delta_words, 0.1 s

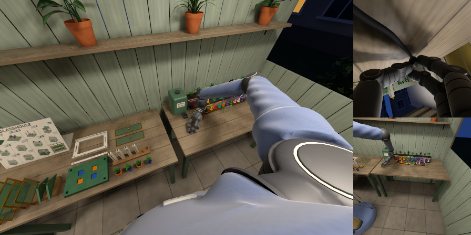R 116 862 607, -44 58 -69, 63 -35 -69, 0, tips 0 -9 173, 15 18 178, -15 2 172. Base. Camera 1734, 0 75 66, 100 0 0

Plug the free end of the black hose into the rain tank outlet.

R right 1 up 8 tipaway 0t500506498i500482493m500502501 B500500500
